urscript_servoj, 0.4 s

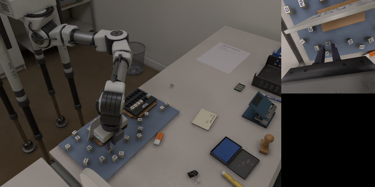R joints -22 93 90 80 -99 -95 126, 775 -183 816, -14 1 -99, 9 100 0, 21. Torso joints 534. Camera 1153 -535 1494, -44 62 -65, 81 58 1
servoj([-0.3833, 1.6200, 1.5691, 1.4012, -1.7309, -1.6646, 2.2048])
rq_move(206)
set_torso([0.534])

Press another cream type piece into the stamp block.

servoj([-0.3906, 1.6054, 1.5921, 1.4173, -1.7204, -1.6369, 2.1969])
set_torso([0.536])
